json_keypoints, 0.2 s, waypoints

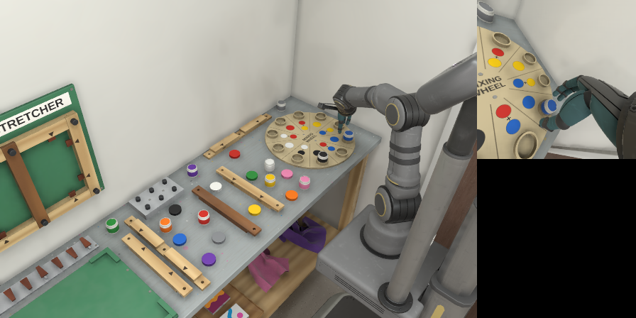R 413 -275 84, 0 1 -100, 29 -96 -1, 50, tips 13 8 105, 18 70 106, 3 70 106. Base. Camera -209 882 1019, 54 -53 -65, -71 -70 -1
{"arm": {"points": [412.9, -275.6, 203.7, 402.6, -241.7, 83.9, 423.1, -308.2, 83.5], "thumb": [12.9, 8.0, 104.7], "index": [18.2, 70.0, 105.7], "middle": [2.9, 70.2, 105.9]}, "base": [0.0, 0.0, 0.000]}

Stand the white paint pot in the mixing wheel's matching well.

{"arm": {"points": [414.0, -273.5, 203.9, 403.4, -240.0, 84.0, 424.0, -306.6, 83.8], "thumb": [13.1, 7.9, 104.7], "index": [18.2, 70.2, 105.7], "middle": [3.0, 70.4, 106.0]}, "base": [14.6, 32.8, 0.005]}
